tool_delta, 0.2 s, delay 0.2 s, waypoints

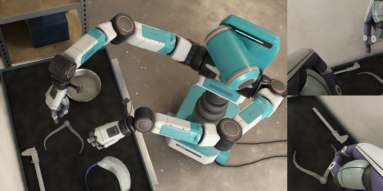R -140 1667 730, 38 92 7, -72 34 -61, 0, tips 33 78 94, 29 110 116, 5 29 74, -8 26 69, -19 28 64. L -42 1686 630, -51 86 10, 76 39 52, 0, tips 22 -45 80, 18 -50 119, 6 -37 86, -9 -31 78, -19 -32 70. Camera 1799, 8 90 43, 100 -9 0

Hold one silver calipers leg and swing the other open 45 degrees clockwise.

done
